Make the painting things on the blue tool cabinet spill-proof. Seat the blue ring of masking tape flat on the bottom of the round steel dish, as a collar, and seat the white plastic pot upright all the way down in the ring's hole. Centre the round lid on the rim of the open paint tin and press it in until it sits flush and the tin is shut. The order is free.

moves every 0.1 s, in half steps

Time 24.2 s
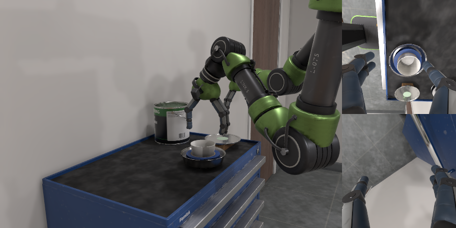C513 R583576611500600496411498454126t500425646i512574647m488574647e610536533 L530562478500600501419499558100t500559645i512442646m488442647e573557404

R458500408500450503500 L505454435
R458500406500450503500 L504466450
R458500406499450504500
R460498404499450504500 L501490484
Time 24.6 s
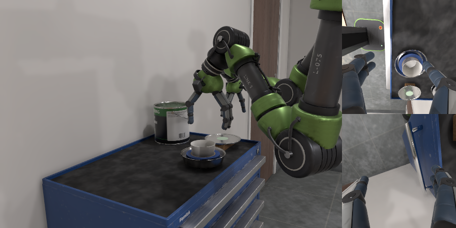C513 R576577596500600496427497431126t500425646i512574647m488574647e612544521 L530557471500600500419500558100t500559645i512442646m488442647e573557401

R458498403497450503500
R460498401497450503500
R460500401497450503500
R460500401497450503500
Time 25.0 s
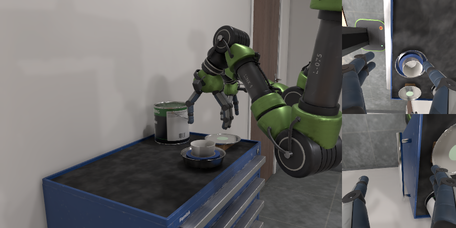C513 R569577580500600495450495414126t500425646i512574647m488574647e615550510 L530557470500600500419500558100t500559645i512442646m488442647e573557401

R460500401499450504500
R461500403497450503500
R461502403497450503500
R463502404497450503500
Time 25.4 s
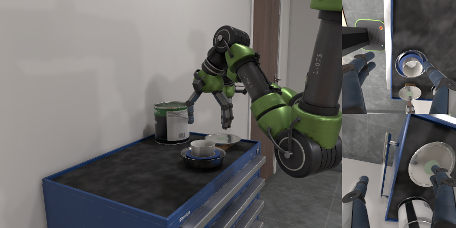C513 R562577565500600494476494403126t500425646i512574647m488574647e618553500 L530557470500600500419500558100t500559645i512442646m488442647e573557401

R463504404497450503500
R464506408497450503500
R468506415496454501500
R471506427496458501500
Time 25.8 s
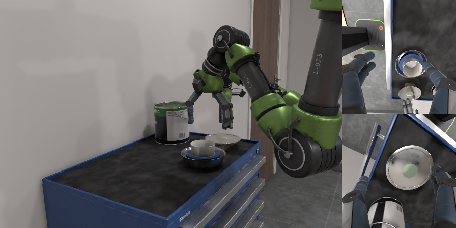C513 R557578552501600493500493400126t500425646i512574647m488574647e622555493 L530557470500600500419500558100t500559645i512442646m488442647e573557401

R477506441496466501500
R484506456499474501500
R490504473
hold
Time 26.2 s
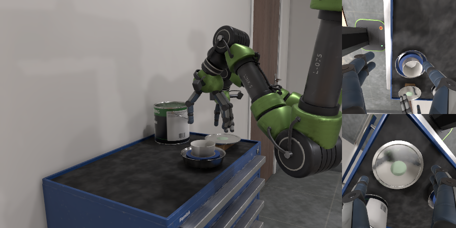C513 R553579544502600492517492402126t500425646i512574647m488574647e624556490 L530557470500600500419500558100t500559645i512442646m488442647e573557401

hold
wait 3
R503498497
hold
R503496497
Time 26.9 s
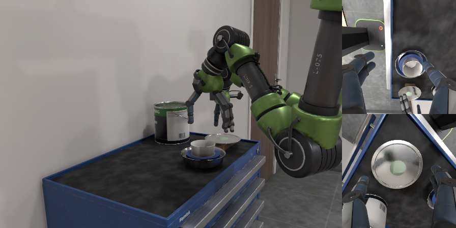C513 R553579544501600492518491402126t500425646i512574647m488574647e624556490 L530557470500600500419500558100t500559645i512442646m488442647e573557401

hold
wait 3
Rt500498499i500502499m500502499
Rt500491495i500509495m500509495
Rt500481489i500519489m500519489
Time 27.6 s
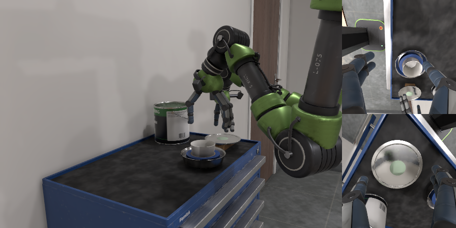C513 R553579544502600492518491402126t500423644i512576646m488576646e624556490 L530557470500600500419500558100t500559645i512442646m488442647e573557401

Rt500476484i500525485m500525485
Rt500480486i500521486m500521486
Rt500488490
hold
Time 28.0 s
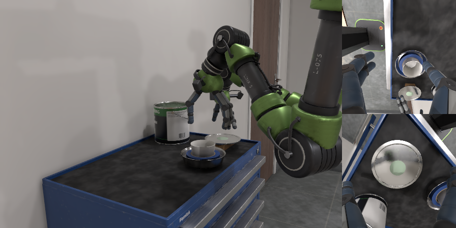C513 R553579544502600492518491402126t500398628i512600631m488600631e624556490 L530557470500600500419500558100t500559645i512442646m488442647e573557401

hold
hold
R503518500t500506504i500495503m500495503
R503538503497500500500t500506504
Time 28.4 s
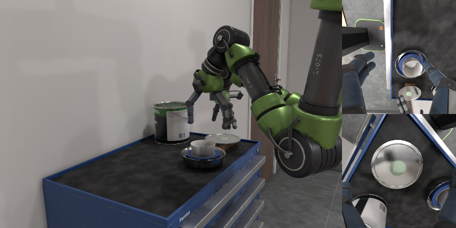C513 R554580544502600491517491402126t500400629i512600631m488600631e624556490 L530557470500600500419500558100t500559645i512442646m488442647e573557401

R503556503t500506504m500495503
R503564503t500505504i500495503m500495503
R503562500i500495503m500495503
R503556497t500505503i500497502m500497502
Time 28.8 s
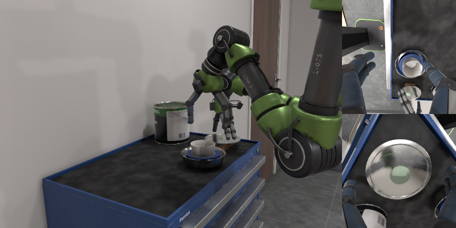C513 R554590544502599490517490402126t500406633i512594634m488594634e626557489 L530557470500600500419500558100t500559645i512442646m488442647e573557401

R503540497t500501500i500498501m500498501 L501498499
R501528499t500506503i500493503m500493503
Rt500499499i500499500m500499500
hold
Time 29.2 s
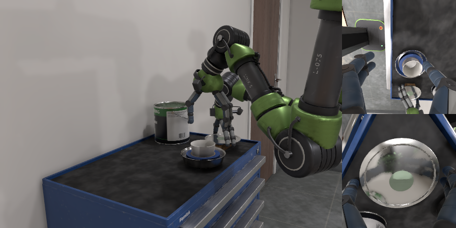C513 R554595544502600490517490402126t500409635i512590636m488590636e628557488 L530556470500600500419500558100t500559645i512442646m488442647e573557401

hold
hold
Rt500504503i500496503m500496503
Rt500512508i500488508m500488508
Rt500511508i500488508
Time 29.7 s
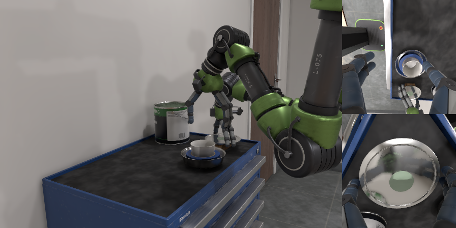C513 R554595544502600490517490402126t500414638i512586639m488585639e628557488 L530556470500600500419500558100t500559645i512442646m488442647e573557401

Rt500510507i500489508m500489508 L501500499
Rt500498499i500501500m500501500
Rt500501500i500499500m500499500
Rt500502501i500498500m500498500
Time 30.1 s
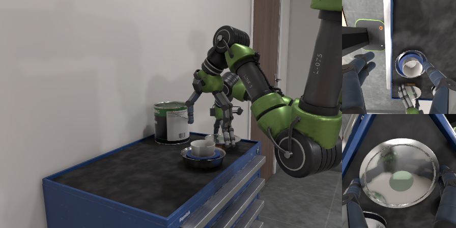C513 R554595544502599490517490402126t500414639i512585640m488585640e628557488 L530557470500600500419500558100t500559645i512442646m488442647e573557401

R501492499t500507504i500494503m500494503
R501480499
R499462499m500494503
R493444501t500505502
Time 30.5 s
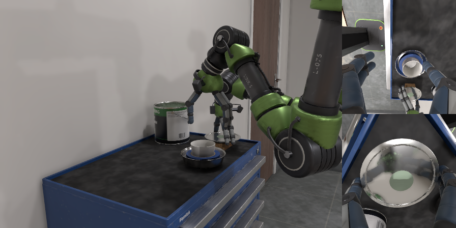C513 R554591544501600490517490402126t500416640i512584641m488584641e627557488 L530557470500600500419500558100t500559645i512442646m488442647e573557401

R484420504
R477402509
R468386513
R459378519
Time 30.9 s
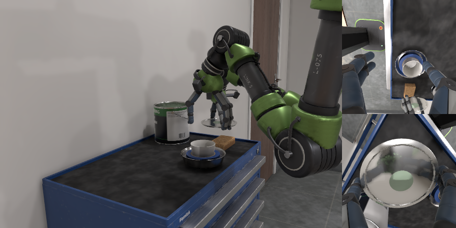C513 R550576546501600490518490402126t500416640i512583641m488583641e621555492 L530557470500600500419500558100t500559645i512442646m488442647e573557401

R446378526501500499500
R434384530
R418400537
R404418546
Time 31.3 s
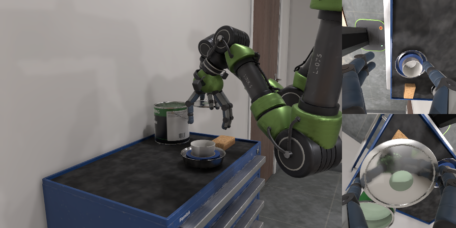C513 R538558552502600491517491402126t500416640i512583641m488583641e605549501 L530557470500600500419500558100t500559645i512442646m488442647e573557401

R393440552
R384458554
R380476556
R379490557
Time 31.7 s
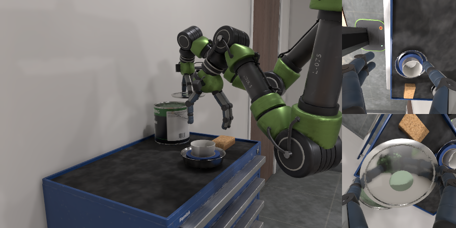C513 R519552561503600490517490402126t500416640i512583641m488583641e589537510 L530557470500600500419500558100t500559645i512442646m488442647e573557401

R387502552
R403510544
R425512533
R449512523
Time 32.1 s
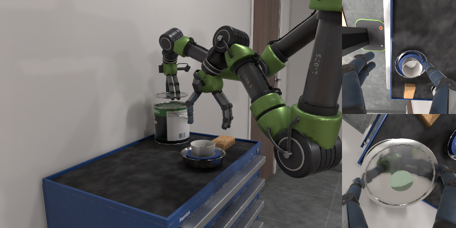C513 R504553568503599490517490402126t500416640i512583641m488583641e578524516 L530557470500600500419500558100t500559645i512442646m488442647e573557401

R472508511
hold
R497502500i500497502
hold
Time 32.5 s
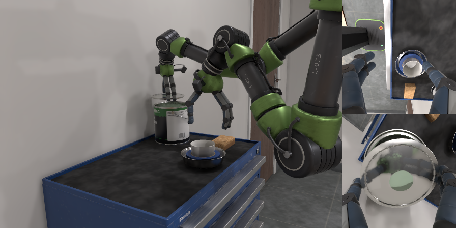C513 R501554570502600491517491402126t500416640i512584641m488583641e575521517 L530557470500600500419500558100t500559645i512442646m488442647e573557401

R501500499501500501500
hold
R508502500
R518508504
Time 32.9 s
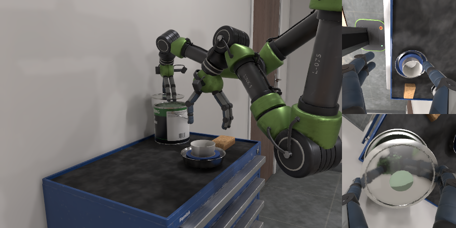C513 R501554570502600491517491402126t500416640i512584641m488583641e576522517 L530557470500600500419500558100t500559645i512442646m488442647e573557401

R525514505
R523518506
R514524503
R508532500
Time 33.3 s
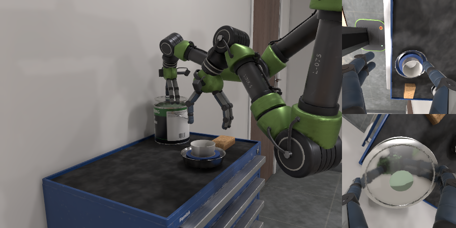C513 R504557571502600491517491402126t500416640i512584641m488583641e578525516 L530557470500600500419500558100t500559645i512442646m488442647e573557401

R504534499
R501528499
R501520499
hold
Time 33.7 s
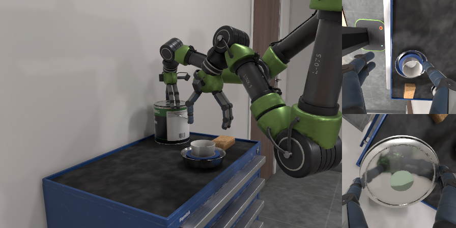C513 R504562571502600491517491402126t500417640i512585641m488584641e579526516 L530557470500600500419500558100t500559645i512442646m488442647e573557401

hold
hold
R501502499501500501500
hold
Ri500495502m500493504
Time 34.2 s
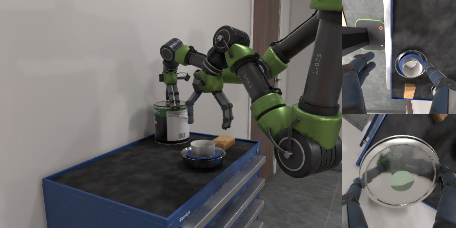C513 R504562571501600491517491402126t500417640i512585641m488584640e579526516 L530557470500600500419500558100t500559645i512442646m488442647e573557401

Rt500503502i500496501m500495503
Rt500501501i500499501m500498501
R501500499t500499499i500501499m500501499
Rt500498498i500502499m500502498
Rt500497497i500503498m500503497
R501498499t500495497i500504497m500504497
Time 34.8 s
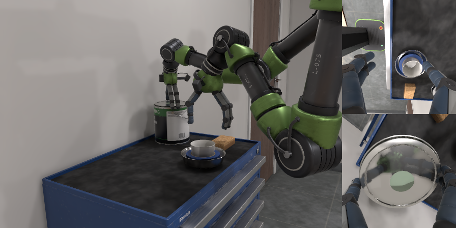C513 R504563571501600491517491402126t500414638i512587639m488587639e579526516 L530557470500600500419500558100t500559645i512442646m488442647e573557401

R501496499t500495497i500505496
R503490497i500503497
R503482497
R501468496504500501500i500499500
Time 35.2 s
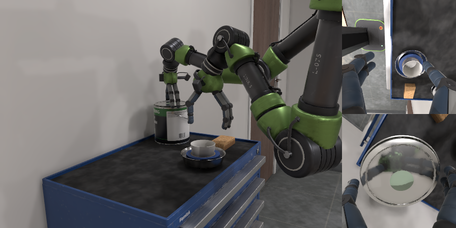C513 R504562571501600492517491402126t500410636i512591636m488590637e579526516 L530557470500600500419500558100t500559645i512442646m488442647e573557401

R501454496507500501500i500499500
R501448493511500503500
R503452491514500503500
R503468491t500499500
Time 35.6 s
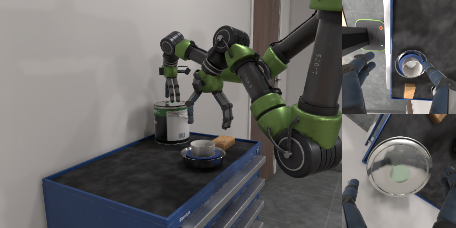C513 R504555571500600496518496402126t500410636i512590636m488590637e579526515 L530557470500600500419500558100t500559645i512442646m488442647e573557401

R503482494
hold
hold
hold
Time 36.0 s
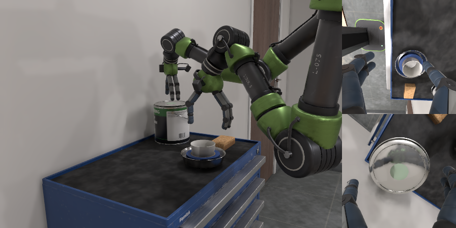C513 R504553570500600499518499402126t500409635i512590636m488590637e579527514 L530557470500600500419500558100t500559645i512442646m488442647e573557401

hold
Rt500511507i500493505m500491506
Rt500515509i500489507m500487508
Rt500514508i500489507m500487508
Rt500512505i500490507m500488506
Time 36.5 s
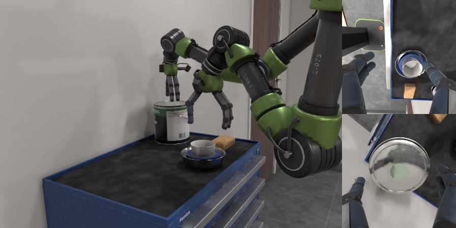C513 R504552570500600499518499402126t500421643i512581642m488580643e579527514 L530557470500600500419500558100t500559645i512442646m488442647e573557401

Rt500510502i500491505m500490503
Rt500512501i500490503m500490502
Rt500513501i500488502m500487501
Rt500508500i500487500m500488500
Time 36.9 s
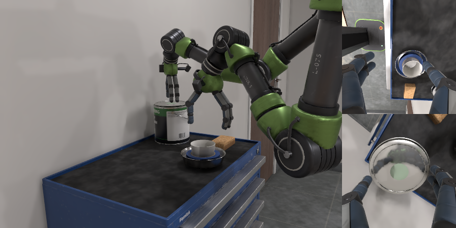C513 R504553570500600499518499402116t500435646i512569647m488566647e579527514 L530557470500600500419500558100t500559645i512442646m488442647e573557401

Rt500504500i500489500m500495500
Rt500503500i500496500m500496500
Rt500501500m500499500
Rt500506501i500497501m500494501
Rt500501500i500497500m500499500
Rt500505500i500496500m500496500
R503502497t500498499i500500499m500501499
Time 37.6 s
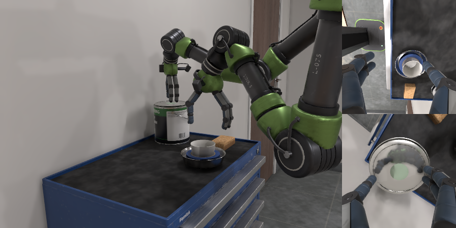C513 R504553570500600499518499402097t500443646i512557647m488557647e579527514 L530557470500600500419500558100t500559645i512442646m488442647e573557401

R503510497
R501520496501500499500
R501524496
R501526499m500501500
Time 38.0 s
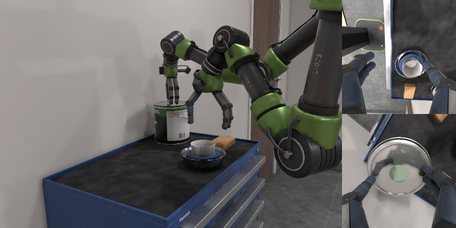C513 R504555570500600500517500402100t500441645i512558646m488557646e579527513 L530557470500600500419500558100t500559645i512442646m488442647e573557401

R501526499
R501528499
R503534497i500499501m500500501
R501536499499500499500
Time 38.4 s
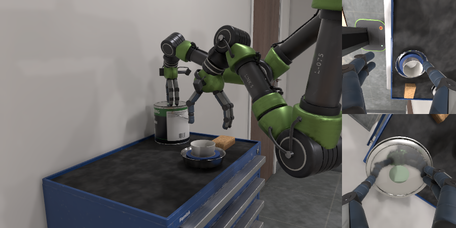C513 R504556570499600500518500402101t500441645i512559646m488558646e580527514 L531556470500600500419500558100t500559645i512442646m488442647e573557401

Ri500498501
Rt500499501
hold
hold
R501516499
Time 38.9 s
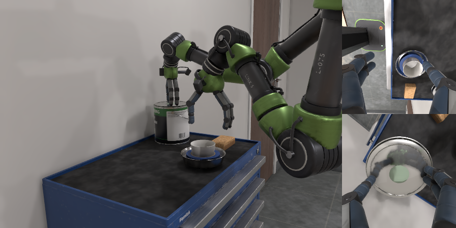C513 R504556570499600500518500402101t500441646i512559646m488558646e579527514 L531556470500600500419500558100t500559645i512442646m488442647e573557401

R503496497501500499500i500497501
R504476499m500500501
R510454496i500498501
R532424490
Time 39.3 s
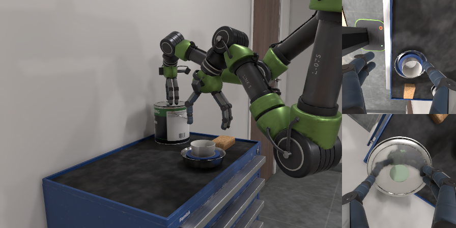C513 R504554570500600500518500402100t500440646i512557647m488558647e579527514 L529557471500600500419500558100t500559645i512442646m488442647e573557402

R559406480i500501500
R573406477t500501500
R572418478
R558438484
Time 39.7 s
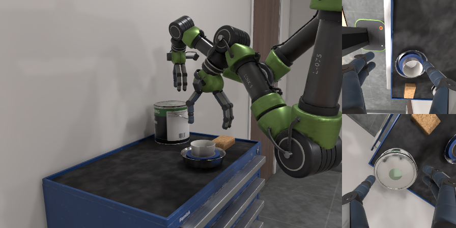C513 R514539567499600501518501402100t500441646i512557647m488558647e581529513 L531556470500600500419500559100t500559645i512442646m488442647e573557401

R544454490
R527472493
hold
hold
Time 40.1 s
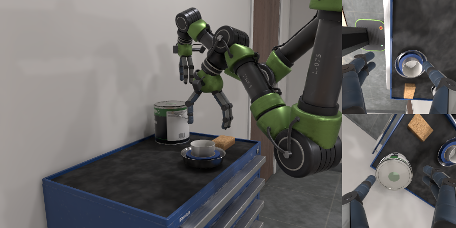C513 R519534566500600500518500402100t500441646i512557647m488558647e582530514 L530557470500600500419500558100t500559645i512442646m488442647e573557401

R506496497
hold
hold
R501500499
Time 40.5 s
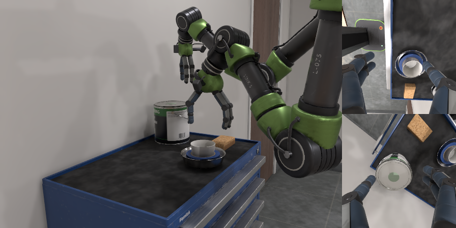C513 R520533566500600500518500402100t500441646i512557647m488558647e582530514 L530557470500600500419500558100t500559645i512442646m488442647e573557401

hold
hold
hold
hold
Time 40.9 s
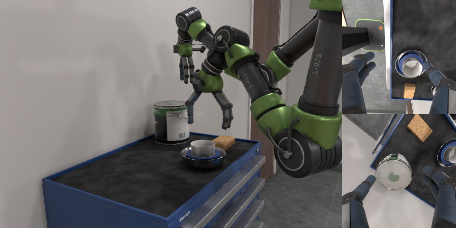C513 R520534566500600500518500402100t500441646i512557647m488558647e582530514 L530557470500600500419500558100t500559645i512442646m488442647e573557401

hold
hold
hold
hold
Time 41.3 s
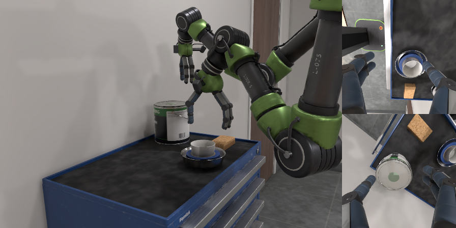C513 R520534566500600500518500402100t500441646i512557647m488558647e582530514 L530557470500600500419500558100t500559645i512442646m488442647e573557401

done
